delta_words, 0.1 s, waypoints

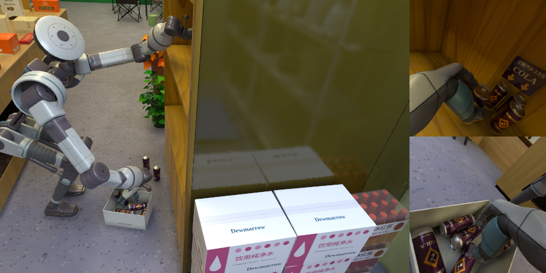R -417 1523 1353, -7 99 10, -88 -2 -47, 62, tips 22 17 153, 30 99 155, 6 100 154. L 73 486 1631, 75 56 -34, -40 -1 -92, 50, tips 21 -22 153, 30 -92 155, 5 -93 154. Base. Camera 1657, 4 56 83, 100 -7 0

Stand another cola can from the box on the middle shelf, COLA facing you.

R right 7 down 3 away 5 cw 10 tipleft 2 open 1t500500500i500500500m500501500 L left 1 up 1 cw 1 close 15t504469493i500520495m501511497 B500500500
